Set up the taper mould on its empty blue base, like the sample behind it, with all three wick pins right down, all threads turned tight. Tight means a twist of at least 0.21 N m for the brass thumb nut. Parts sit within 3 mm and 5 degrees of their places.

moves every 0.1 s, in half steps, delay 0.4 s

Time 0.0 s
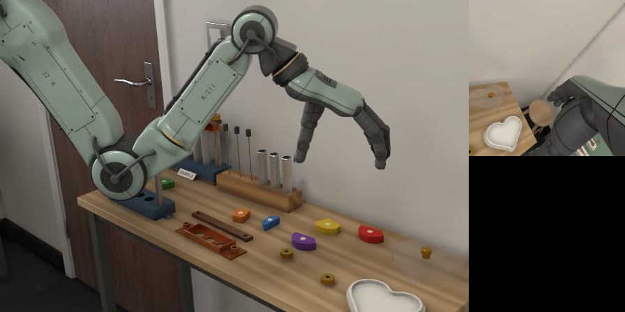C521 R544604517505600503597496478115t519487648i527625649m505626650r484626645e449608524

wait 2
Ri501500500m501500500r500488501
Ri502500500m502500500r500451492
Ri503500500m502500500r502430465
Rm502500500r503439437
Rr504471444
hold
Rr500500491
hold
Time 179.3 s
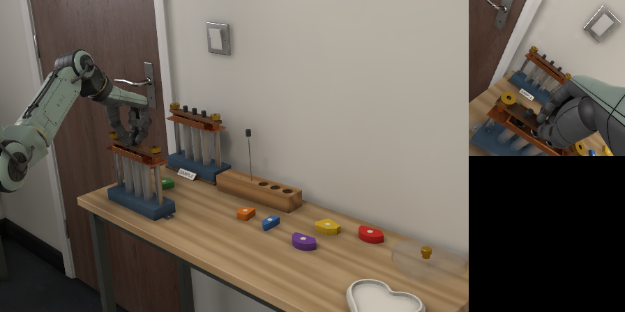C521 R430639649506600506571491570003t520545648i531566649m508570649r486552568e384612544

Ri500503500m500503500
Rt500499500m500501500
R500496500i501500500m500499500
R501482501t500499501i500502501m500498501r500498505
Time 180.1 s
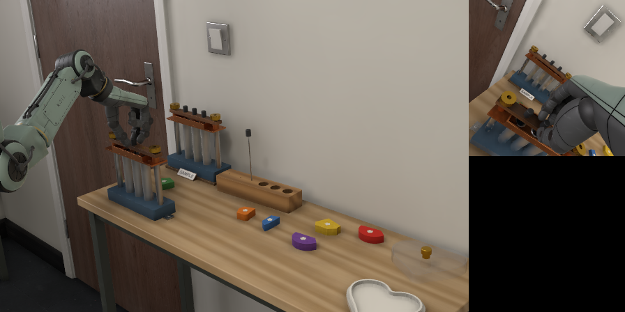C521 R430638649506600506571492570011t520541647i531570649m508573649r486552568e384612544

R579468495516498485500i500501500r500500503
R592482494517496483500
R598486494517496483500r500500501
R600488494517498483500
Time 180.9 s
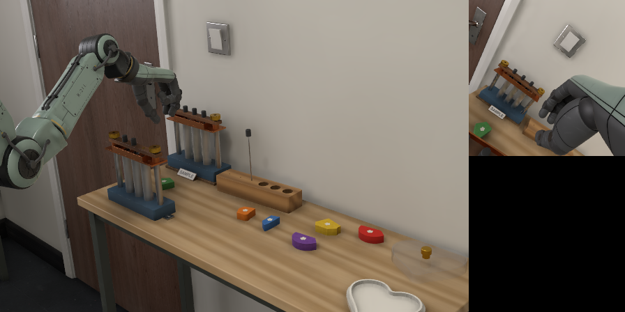C521 R457622648519596520566472569022t519535649i531577650m508577650r486549579e393611543

R597496522486498514500
R587496523483498514500
R578496522483498514500
R568504520486498514500
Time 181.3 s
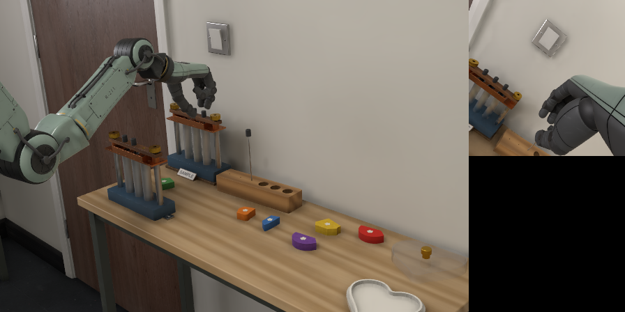C521 R480619649522595524564468570022t519535649i531577650m508577650r486548579e405605549

R554520517489498511500
R538532510491500506500
R517536506497500503500
R503528503
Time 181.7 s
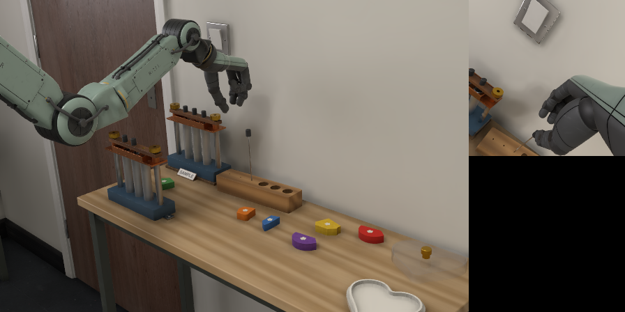C521 R498619654510599512565484574022t519535649i531577650m508577650r486548579e422588561

R497512500
R497502500
hold
hold
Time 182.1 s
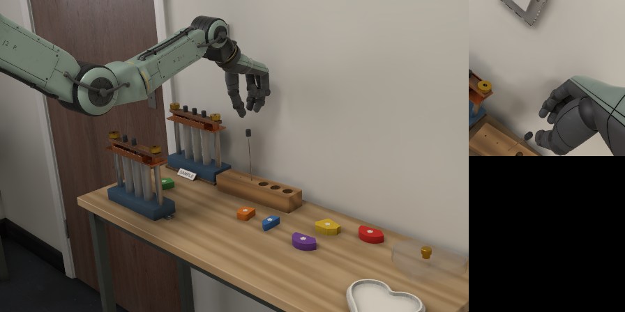C521 R505626656505600507566492575022t519535649i531577650m508577650r486548580e427582564

hold
R497516500
R496532499499500499500
R497542497
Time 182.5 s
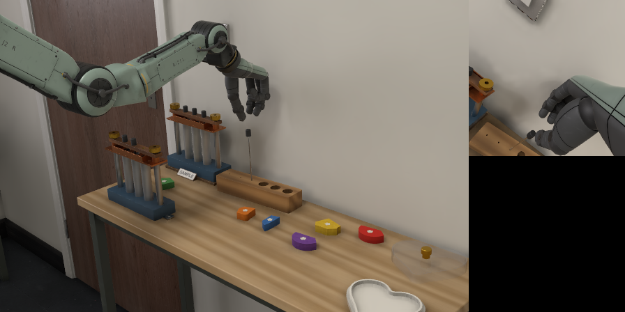C521 R505627656505600507566491575022t519535649i531577650m508577650r486548579e427582564

R500544500
R500536500
R500522500
R499510499
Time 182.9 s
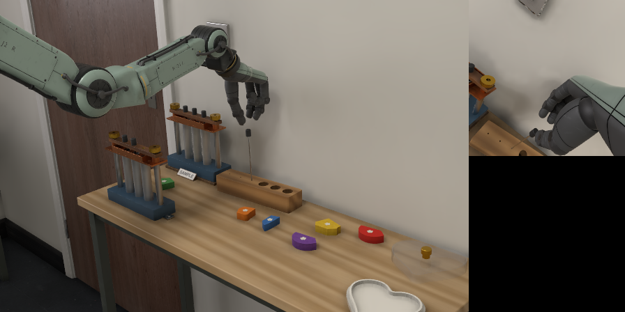C521 R504631656506600506566491575022t519535649i531577650m508577650r486548579e426583564

hold
hold
Rt500502500i500498500m500498500
Rt500505500i500495500m500495500
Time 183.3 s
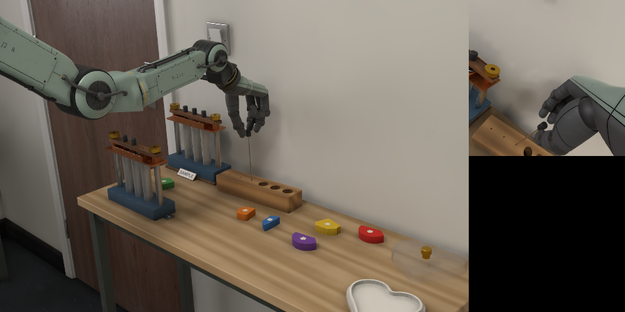C521 R504638656506600506566491575022t519535649i531577650m508577650r486548580e426584564

Ri500495500
Rt500504500i500494500m500495500
Rt500504500i500494500m500495500
Rt500504500i500494500m500495500
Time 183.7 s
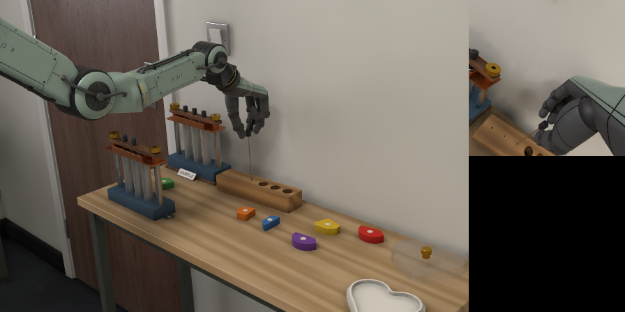C521 R504638656506600506566491575019t520537649i531575650m508575650r486548580e425584564

Rt500504500i500494500m500495500
Rt500499500i500494500m500495500
Rt500504499i499497499m500498499
Rt501512496i499496497m500496497r500500497
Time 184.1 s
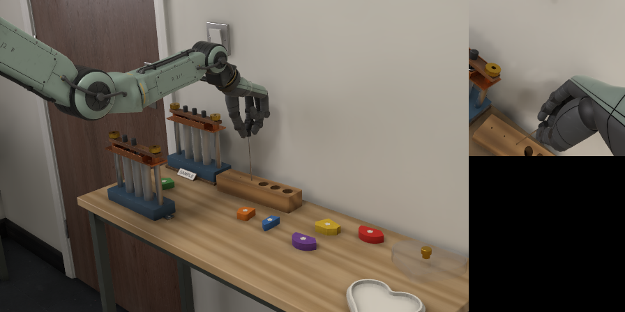C521 R504638656506600506566491575007t520542649i531568650m508569650r486548579e425584564

Rt502521493i498494497m500494496r500500496
Ri498493497m499493496
R500500500i498492497m499491496r500500497
Ri498491497r500500497
